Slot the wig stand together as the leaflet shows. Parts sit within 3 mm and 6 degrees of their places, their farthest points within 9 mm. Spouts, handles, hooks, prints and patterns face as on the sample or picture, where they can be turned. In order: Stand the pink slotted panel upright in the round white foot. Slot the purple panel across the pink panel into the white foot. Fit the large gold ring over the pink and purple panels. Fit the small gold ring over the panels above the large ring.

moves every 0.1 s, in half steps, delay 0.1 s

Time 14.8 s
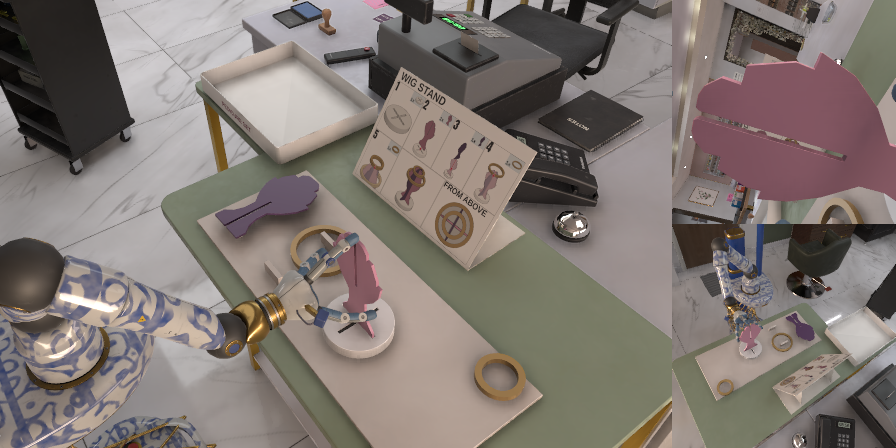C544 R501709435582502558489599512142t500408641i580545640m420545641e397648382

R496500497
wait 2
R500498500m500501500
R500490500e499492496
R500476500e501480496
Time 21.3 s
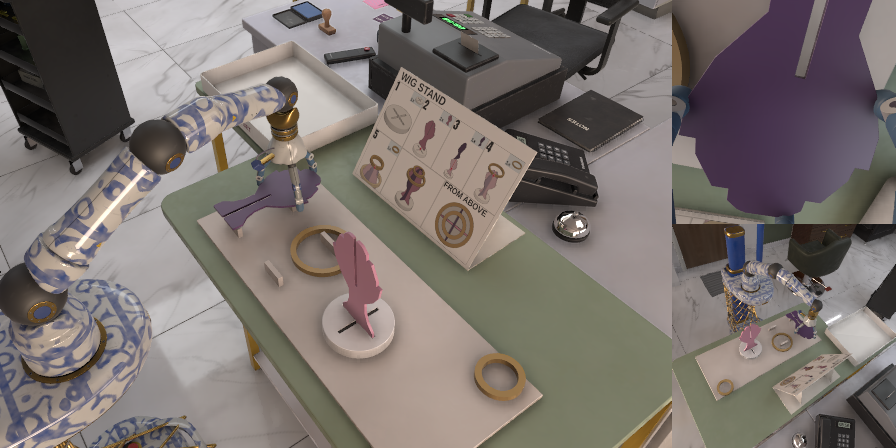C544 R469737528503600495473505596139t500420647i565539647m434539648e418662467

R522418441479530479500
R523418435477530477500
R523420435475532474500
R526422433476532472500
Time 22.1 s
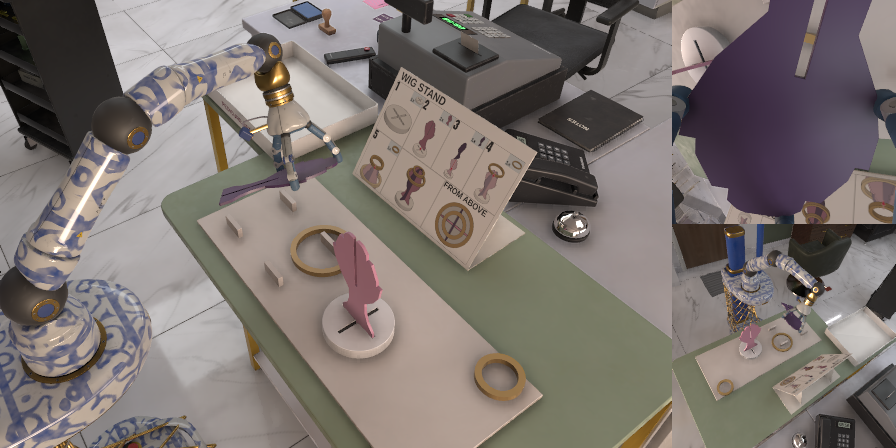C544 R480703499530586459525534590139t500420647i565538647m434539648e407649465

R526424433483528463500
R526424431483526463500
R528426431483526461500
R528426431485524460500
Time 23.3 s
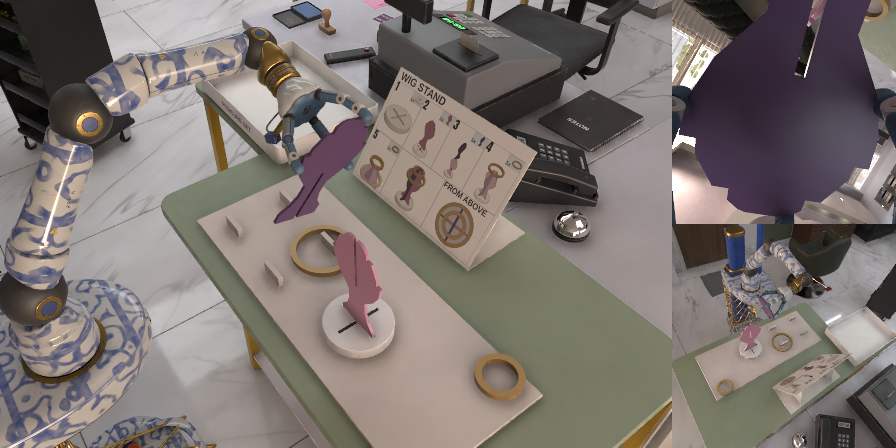C544 R498656455557529423580500559139t500420647i565538647m434539648e396639457

R526434431492506454500t501538505m546469501
R523444435492504456500
R519464448493502465500t501538505i452467498
R513490467495500477500
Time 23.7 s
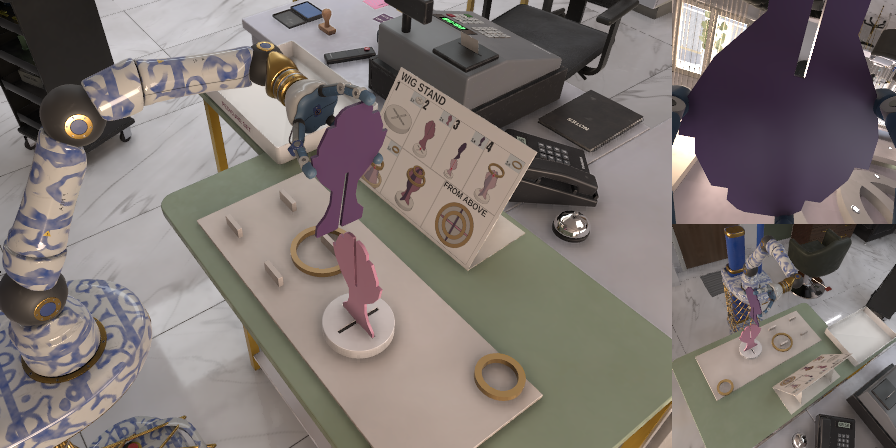C544 R504641439559503419579475556139t500420647i565538647m434538648e396636452

R506504485497500490500
hold
hold
hold
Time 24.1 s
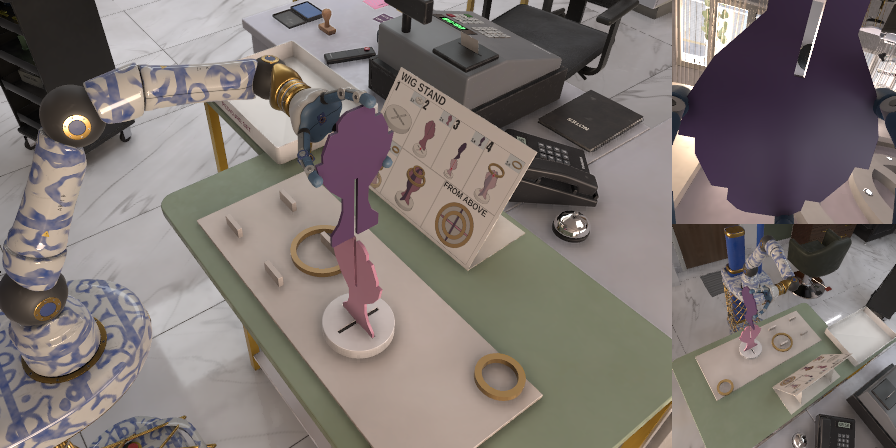C544 R505642437559500419577472557139t500420647i566538647m434538648e396636452

R502504502
R504508503
R504512503
R502512502
R500512502
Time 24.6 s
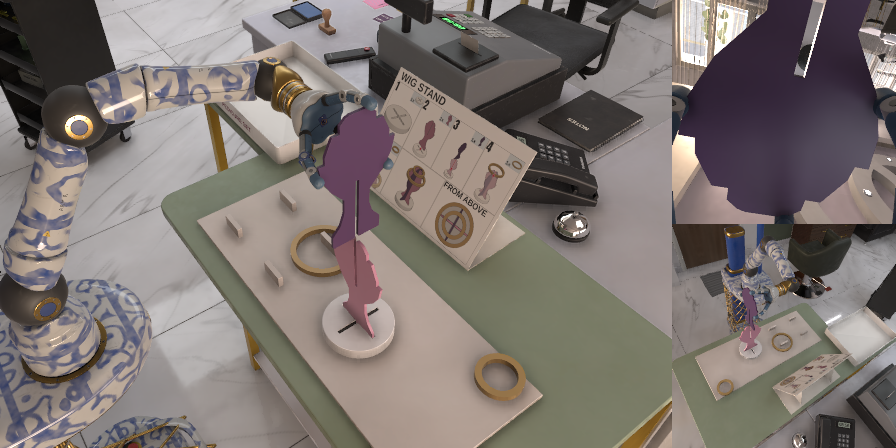C544 R506644438559500419577472557139t500420647i566538647m434538648e396637453

R500512502
R500512500t501538505m545469501
R500512500
R500512500
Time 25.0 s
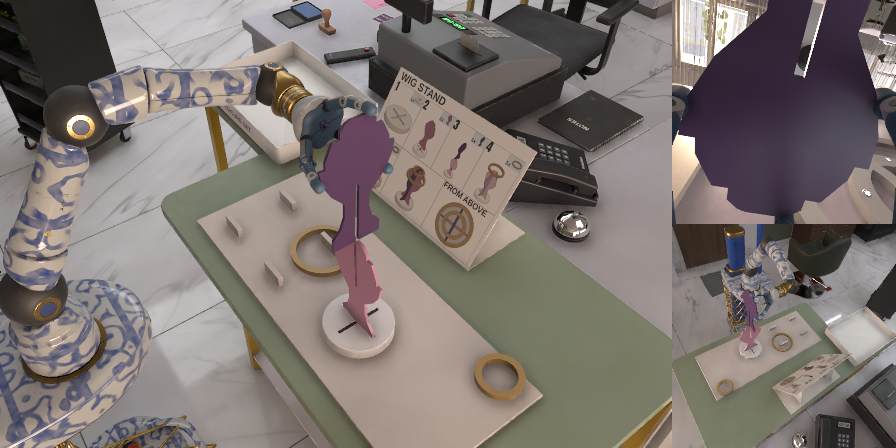C544 R506646438559499419577472557139t500420647i566538647m434538648e397637453

R500512500
hold
R500502498
hold
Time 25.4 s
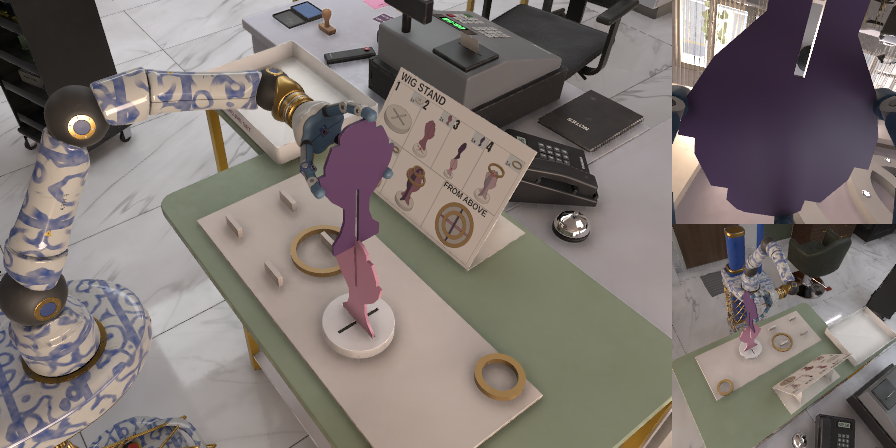C544 R506648438559499419577472557139t500419647i565537647m434538648e397637453

hold
R500510500t501539505i452467498m544470501
R502524500
R504536503
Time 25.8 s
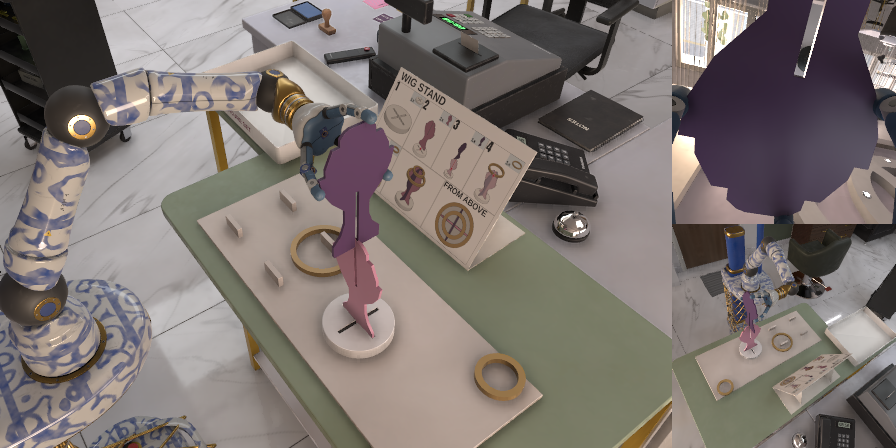C544 R506651438559500419577472557139t500420647i565537647m434538648e397637454

R504542503502502498500
R502546500
R502548500
R502550500
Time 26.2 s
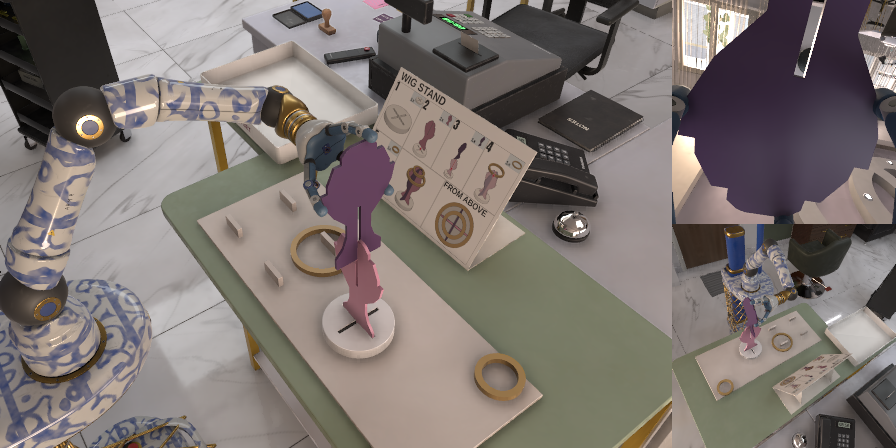C544 R507660438558500419578471556139t500420647i565537647m434538648e399639456

R504550501
R502552500
R500554500
R500556500
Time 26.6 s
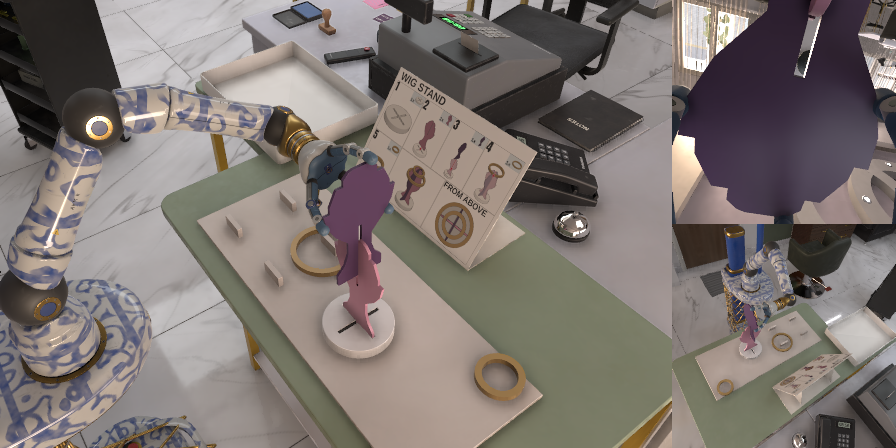C544 R507672438558499419577470556139t500420647i565537647m434538648e401642459

R502554500t501539505i453466498m543470501
R500556500t501539505
R500556500t501539505
R500556500t501539505
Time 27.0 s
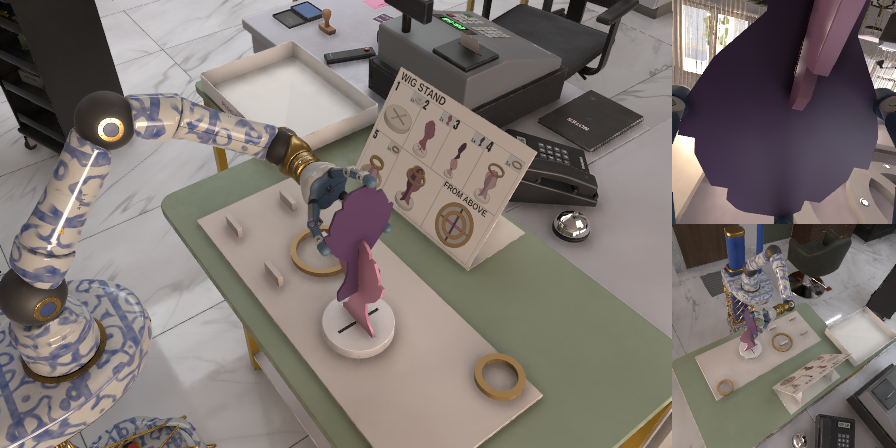C544 R507684439558499419577470556139t500419647i565537647m433538648e404646462

R500554500t501539505
R500556500t501539505
R500556500t501539505m542470502
R500556500t501539505
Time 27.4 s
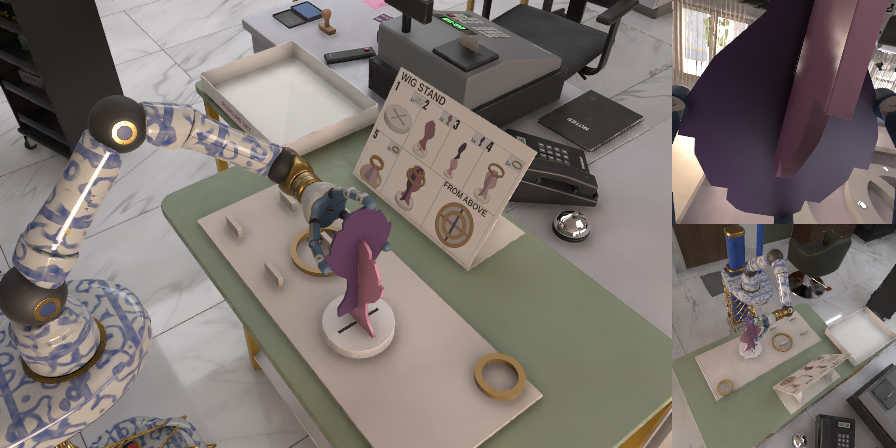C544 R507694439558499419577470556139t500419647i565537647m434538648e407649465

R500552500t501539505
R500542500t501539505
R500532500t501539505
R500518500t501539505
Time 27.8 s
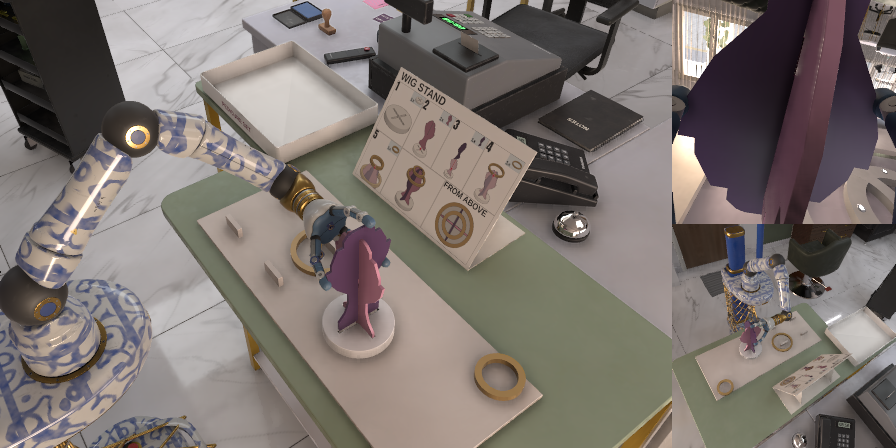C544 R507705439558499419578470556139t500419647i565537647m433538648e411655468

Rt501539505
Rt501539505m542471502
Rt501539505
Rt501539505i453465498
R500504500t501539505m541471502
R500510500t501539505
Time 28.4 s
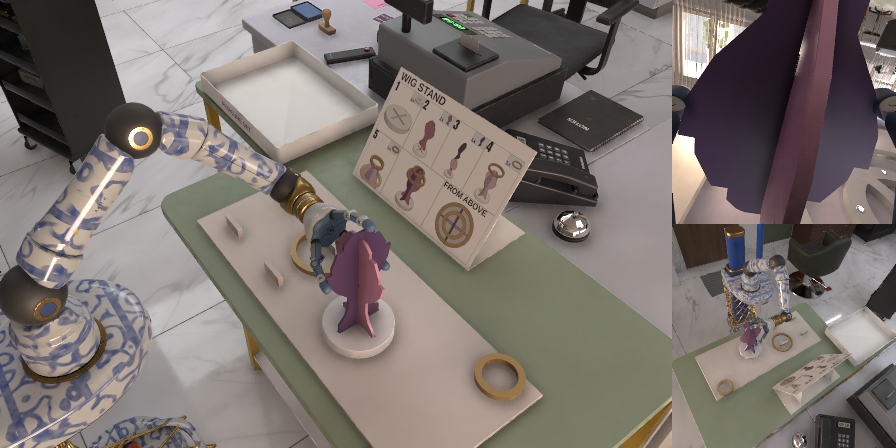C544 R507706439558500419578471556139t500419647i565537647m434538648e411655468

R500518500t501539505
R500522500t501539505
R500522500t501539505
R500520500t501539505
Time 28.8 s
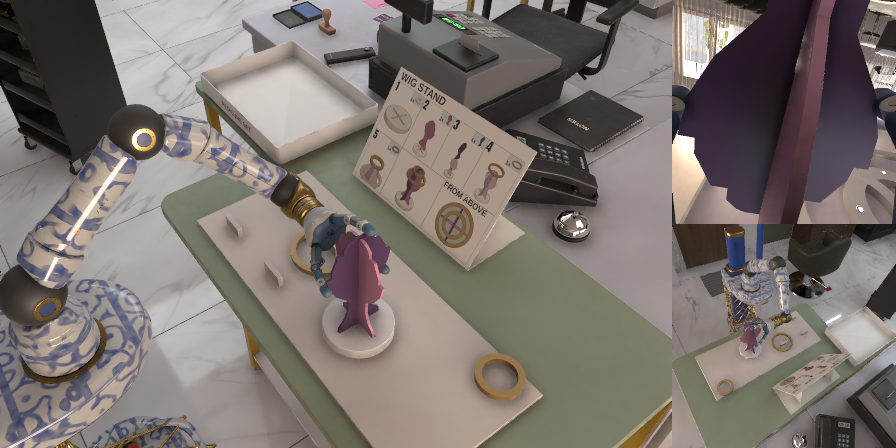C544 R507709439558499419578471556139t500420647i565537648m433538648e412657469

Rt501539505
Rt500538505i453471498m552471501
R500510500
R500504500e505500495
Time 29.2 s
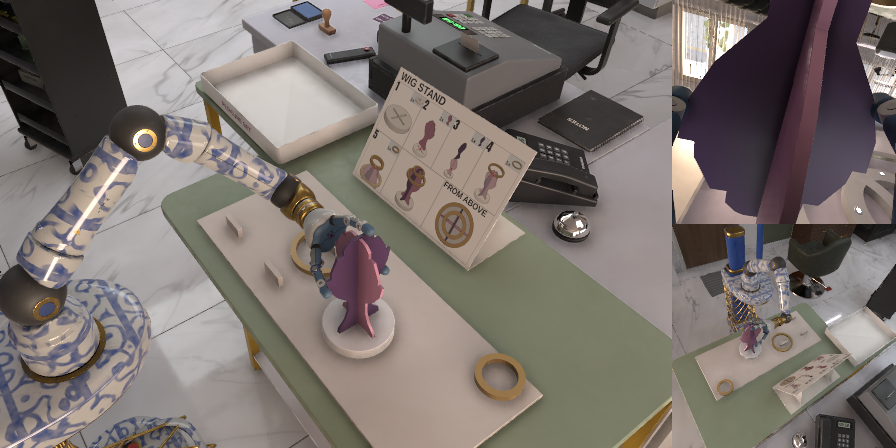C544 R507710439558500419578472556139t500420647i562539648m430539647e412658470

R502504500
hold
hold
R502502498t500528505i464477502m539478505
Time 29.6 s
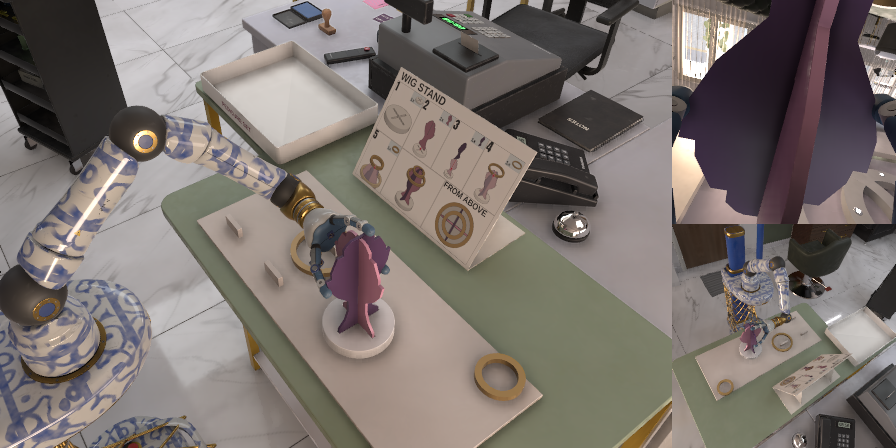C544 R507709439558500419578472556140t500420647i563540648m431539647e412657469

Rt500509503i488492503m513493504
R500500498t500499500i500500501m499500500
R500498498t500499500i501501500m499500500
R502496498t500499500m499500500
R500496502t500499500i500500501m499500500
R492496511t500496498i505503498m496502497
R485496520t500489493i514506493m491506494
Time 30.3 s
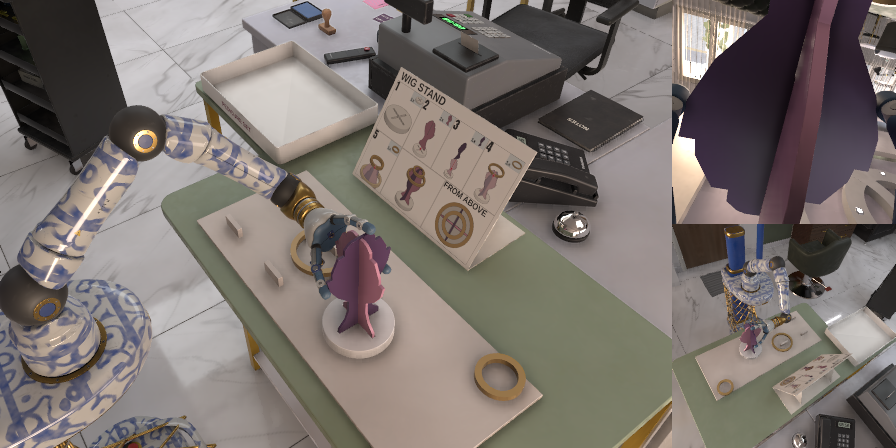C544 R507709439558500419578471556142t500417646i566542648m428540646e412657469

R483498524t500491494i514505493m493505495
R485500522i509503495
R492502511500502500500i503500498
R497500504m499501499
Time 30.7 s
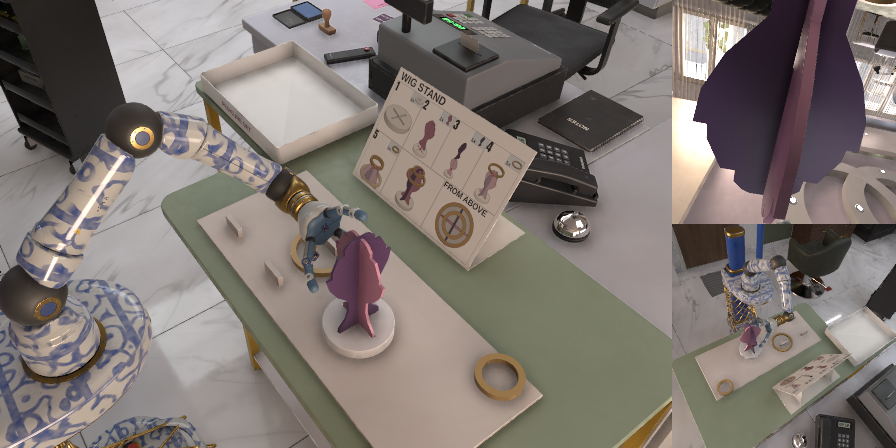C544 R503709444558500419578471556142t500407640i579547641m421545641e410656470

R500500500
hold
R500498500
R500490500i501500500e500490500
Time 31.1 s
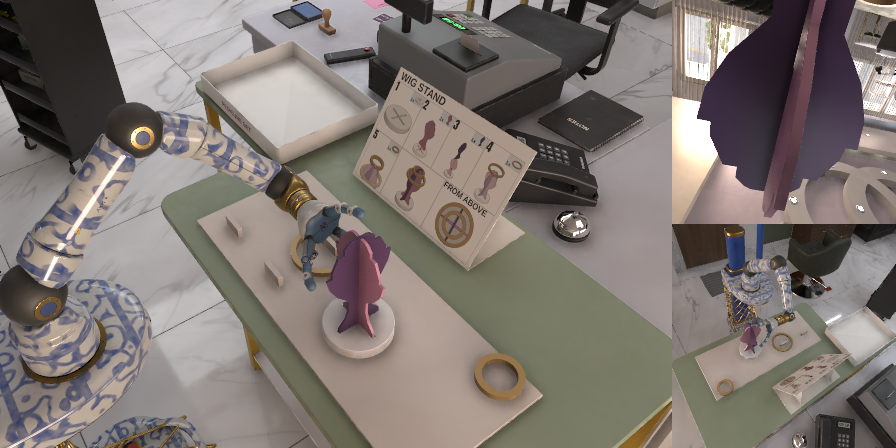C544 R503709444558500418578471555142t500407640i579546641m420546640e410656470

R500476500e500476500
R500470500e500468500
R500474500e500472500
hold
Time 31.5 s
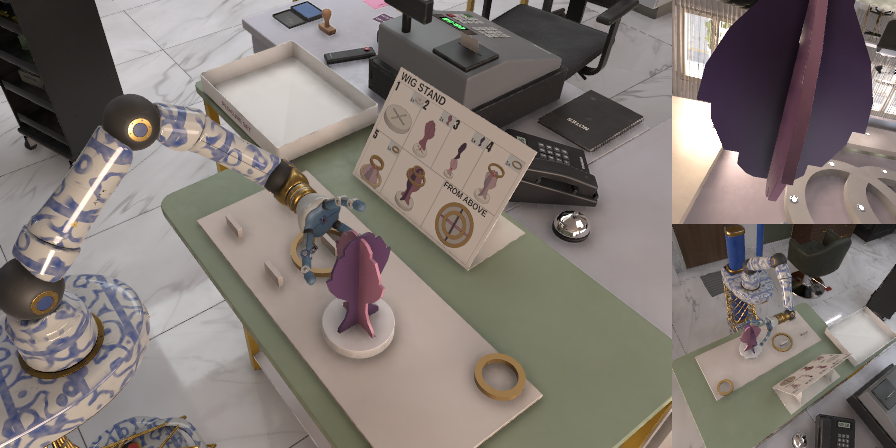C544 R503704444558500418578471555142t500407640i580546641m420546640e410652470

hold
hold
hold
hold
R495502509502500500500
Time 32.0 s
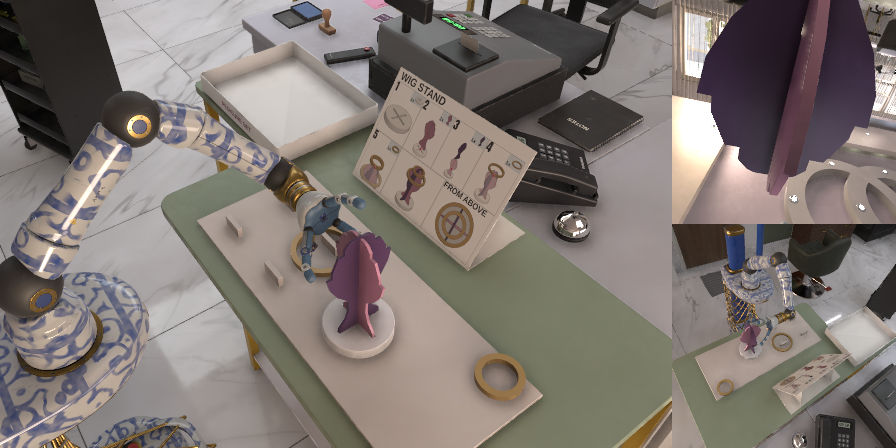C544 R503703444558500418578471555142t500407640i580546641m420546640e410651470

R489506523508500503500
R485514538518500513500
R481526548529500520500
R481534552539500526500
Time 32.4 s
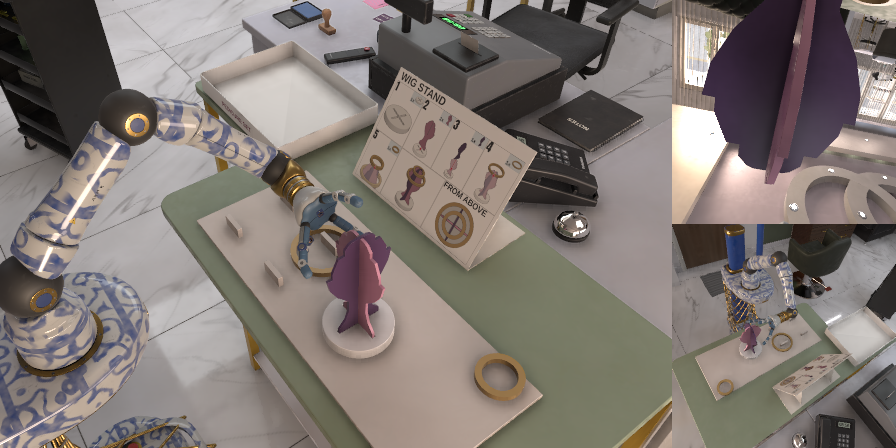C544 R501706450558511419580470553142t500407640i580546641m420546640e408648469

R483536552544500530500
R485536550546500531500
R485538548546500531500
R487540549546502531500
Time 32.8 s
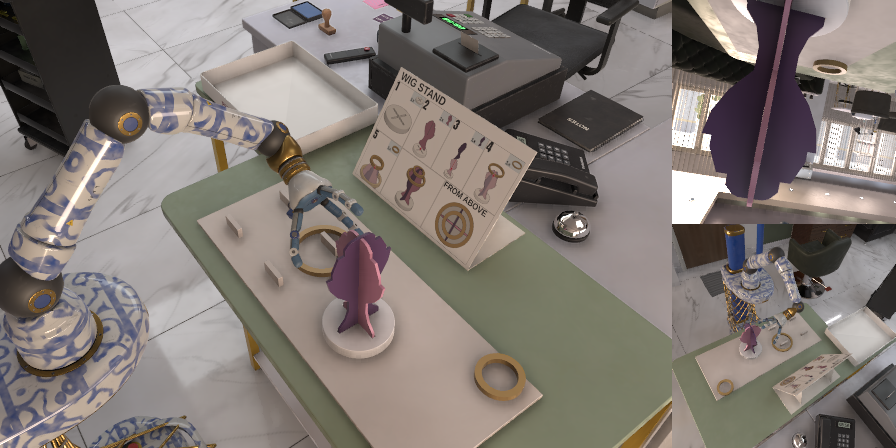C544 R497715461551548428586473543142t500407640i580546641m420546640e408644464

R487540547546502531500
R487540547546500531500
R486540544548500533500
R488542545548500533500
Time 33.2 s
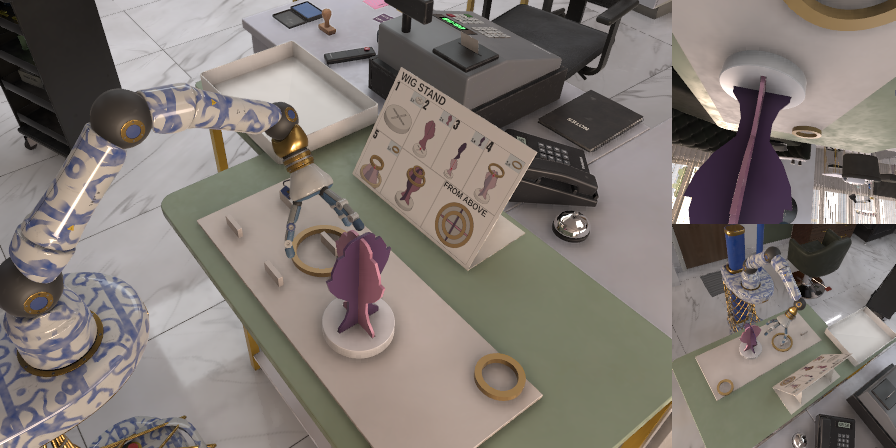C544 R493723471538575446591479535142t500407640i580546641m420546640e411643459

R488544545546502533500
R488546545546502531500
R488550543546502531500
R491558535541502528500
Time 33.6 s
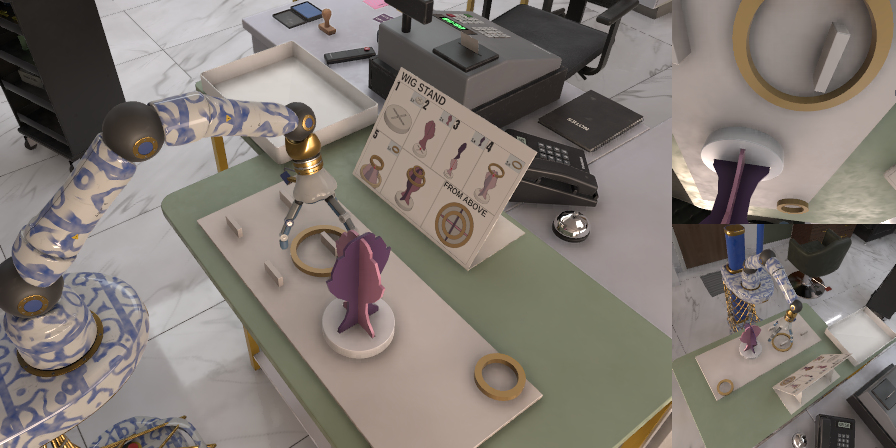C544 R489734484515597480595492529142t500407640i580546641m420546640e420646450

R492562529533500523500
R494552517522500515500
R497536506
R498520500
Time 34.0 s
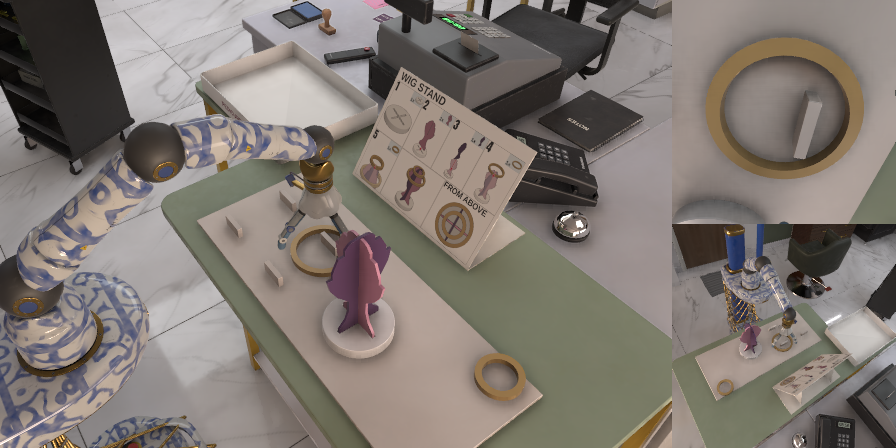C544 R487746490500600499596500527142t500407640i580546641m420546640e427652447

hold
hold
hold
R500516498500500502500t500503502i496498503m502499502
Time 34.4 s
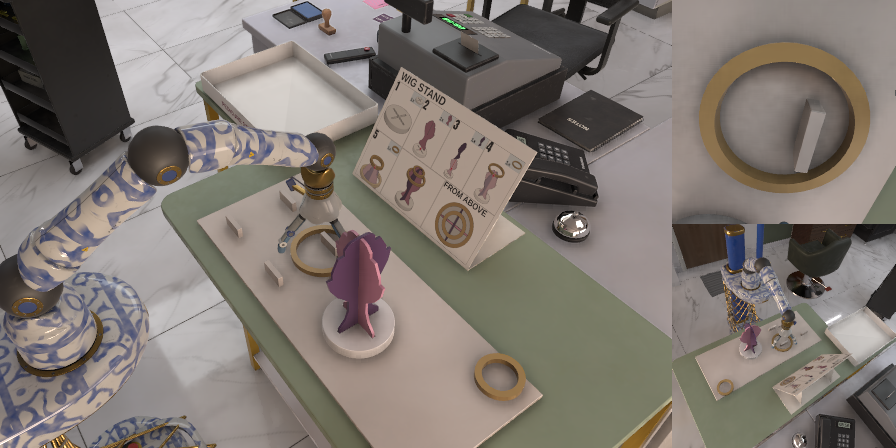C544 R487747490500600500596500527142t500407640i580546641m420546640e427652447

R498530498t500505503i494497504m504498503
R500530500t500505503i493496504
R500520500i493496504m505497504
Rt500503502m505497503
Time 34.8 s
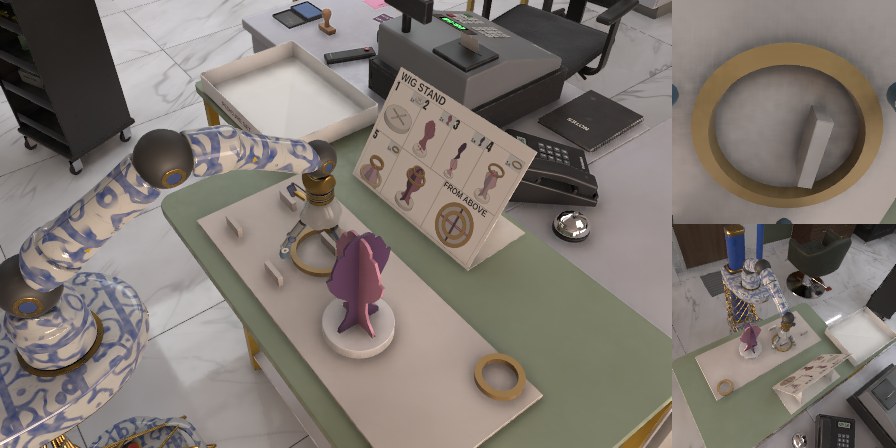C544 R487753490499600500596501527142t500412643i574543645m423544643e428655447

Ri496498501m505497503
R498500500t500503502i498499500m506497502
Rt500504502i501500500
Rt500505502i502501500m504498501
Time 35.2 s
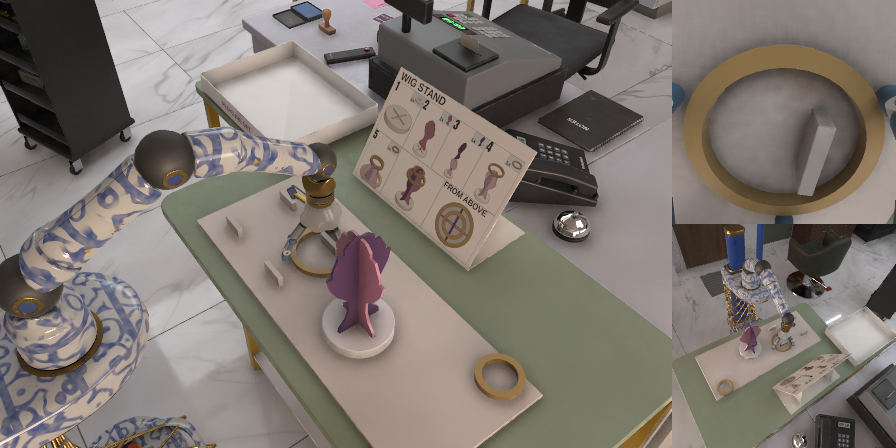C544 R487753490499600500596501527142t500415645i570540646m430541646e428655447

Rt500505501m505497500
Rm502498500
Rt500505502i492495503m507495503
R500498500t500512504i483490505m516490505
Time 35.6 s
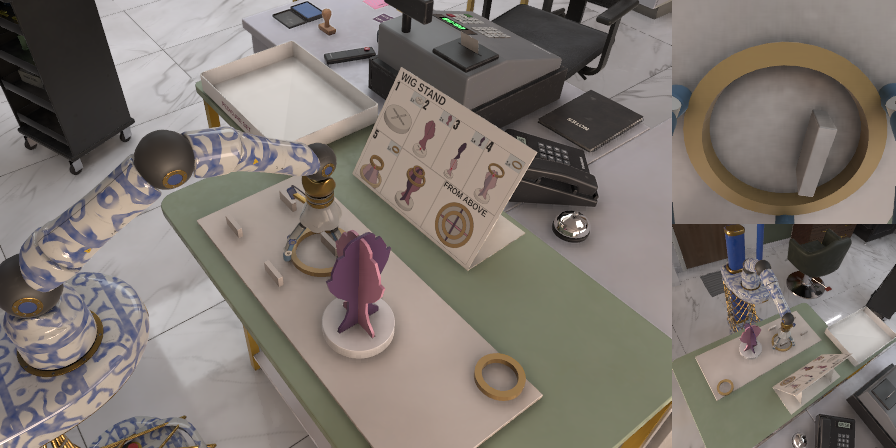C544 R487753490499600500596501527142t500419646i572541646m432540646e428655447

R500488500t500517505i477487506m524485506
R500474498m523486505e499492490
R500452498
R503432496
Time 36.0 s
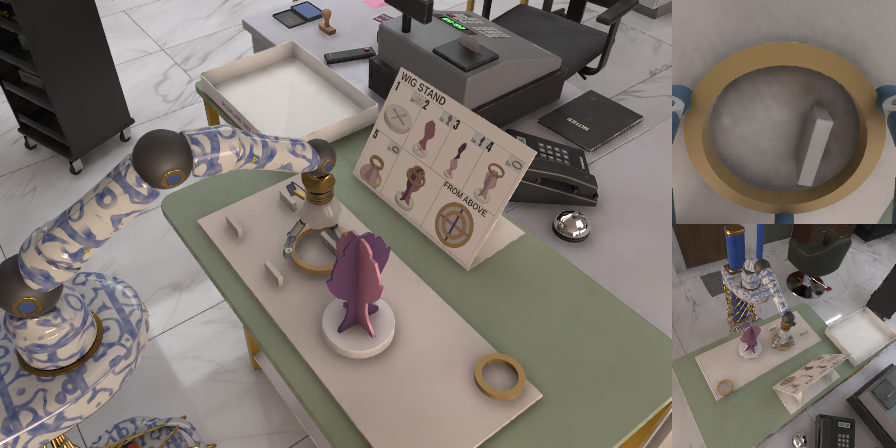C544 R487750490499600500596501527142t500419647i569540647m434539647e428654446

R502416486
R506408473498498500500
R507404463496498499500
R508404461496498497500
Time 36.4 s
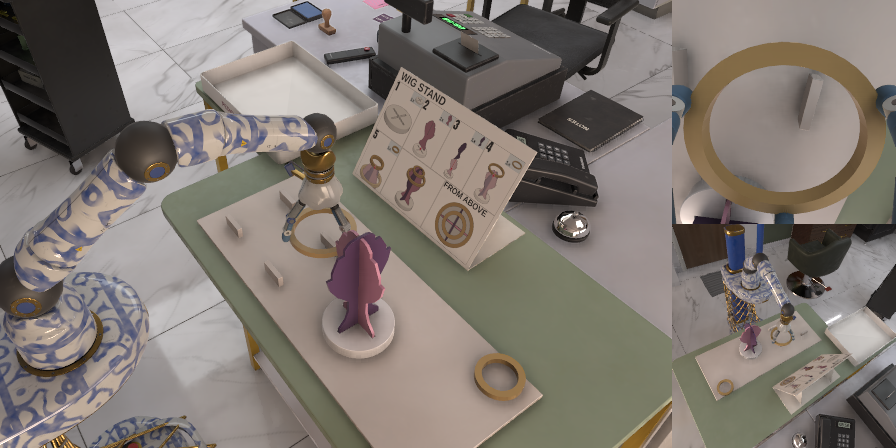C544 R488729484500600499596500528142t500419647i569540647m434539647e422645442

R508404459496498497500i480489505m522485504
R508406457494498497500
R510408455
R511408453496498497500
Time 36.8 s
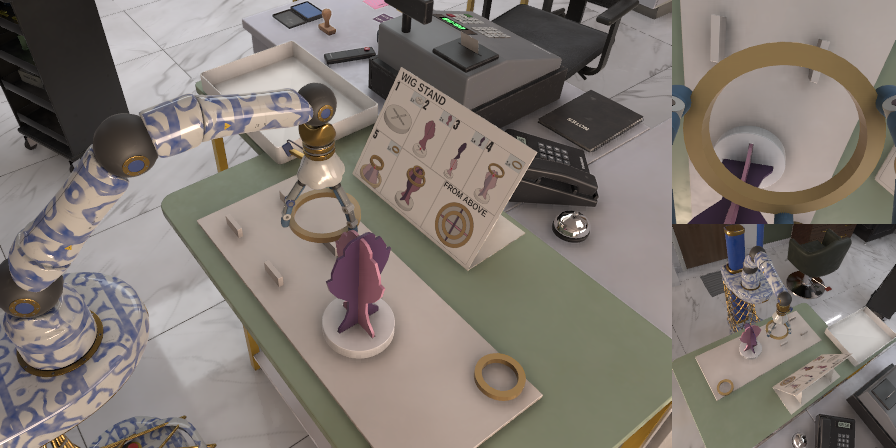C544 R490708475503600496595499530142t500419647i569540647m433538647e418640438

R513412447496498497500
R516416442496498499500
R524428433498498500500
R529442421
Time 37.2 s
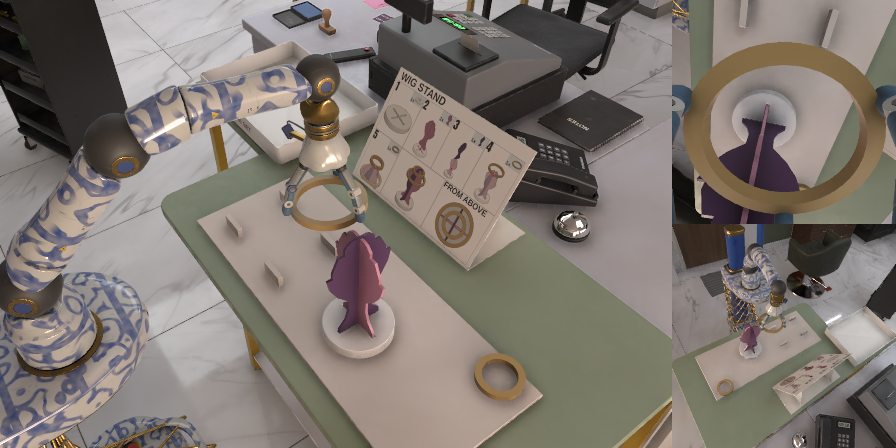C544 R494690462504600495595498532142t500419647i569540647m433538647e417639434

R537466412502498502500
R543490411504496503500
R544514415505496505500
R539530427505496505500
